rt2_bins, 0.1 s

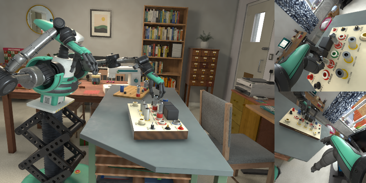R 343 -328 286, 1 0 -100, 100 0 1, 96, tips 15 -12 123, 21 106 124, 4 106 125, -13 107 122, -28 104 102. L 676 -109 136, 3 -3 -100, -93 37 -4, 21, tips 14 -30 123, 25 -67 125, 5 -64 125, -10 -43 56, -22 -41 51. Base. Camera 723 -1216 433, -13 96 -24, 99 15 5

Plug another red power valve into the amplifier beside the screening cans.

0 128 128 128 128 128 128 0 128 128 128 128 128 128 128 128 128 128 128 128 128 128 128 128 128 128 128 128 128 195 128 128 128 128 127 128 129 127 128 128 128 128 128 128 128 128 128 128
